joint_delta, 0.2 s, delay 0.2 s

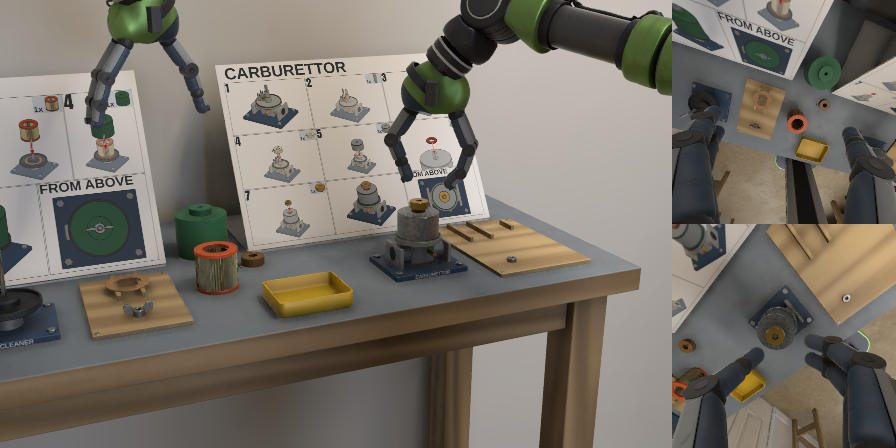R joints -11 0 101 22 -63 146, 526 -99 140, 5 2 -100, -76 -65 -5, 44, tips 0 -31 145, 12 30 146, -12 30 147. L joints 6 43 54 40 -98 88, 716 221 238, 4 0 -100, 0 -100 0, 126, tips 0 75 145, 12 -74 147, -12 -74 147. Torso joints 826. Base. Camera -308 627 423, 79 -54 -31, -57 -82 -1

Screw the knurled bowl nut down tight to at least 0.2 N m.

R521312695565615413501t500499500i500500500m500500500 L500501497500501499500 B500500500
